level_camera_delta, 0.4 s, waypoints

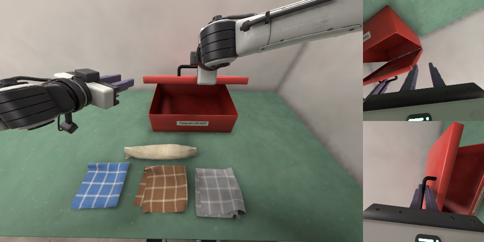R 72 200 474, 2 51 86, -1 86 -51, 12. L -194 212 398, 21 32 93, -95 -18 27, 37. Base. Head 0 46. Camera 1278, 0 72 70, 100 0 0

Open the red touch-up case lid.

R500482515498499500497 L496497525516481484497 B500500500 E500501
